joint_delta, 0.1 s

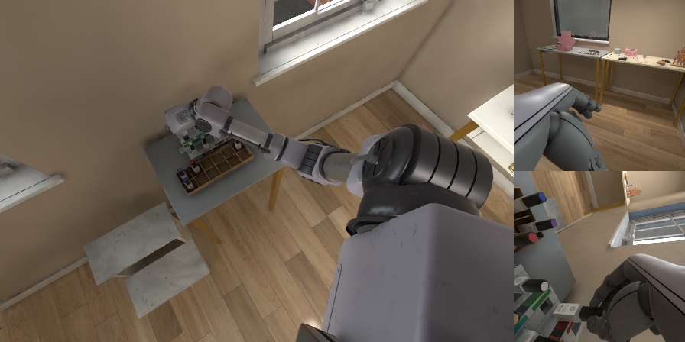R joints 10 23 94 36 -52 -70, 591 -404 958, 53 -37 -76, 58 82 0, 9, tips 14 34 124, 21 58 125, 5 58 125, -12 43 55, -28 40 51. L joints 4 5 105 -40 -75 103, 515 413 1033, 63 9 -77, 4 -100 -9, 96, tips 15 12 123, 26 -105 124, 5 -106 125, -16 -106 122, -40 -102 103. Torso joints 645. Base. Camera 181 -55 1655, 14 -37 -92, -94 -35 0

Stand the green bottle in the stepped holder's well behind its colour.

R500495481504515488491t503522491i499486494m500490496r500500500l500499500 L500500500500500500500 B500500500
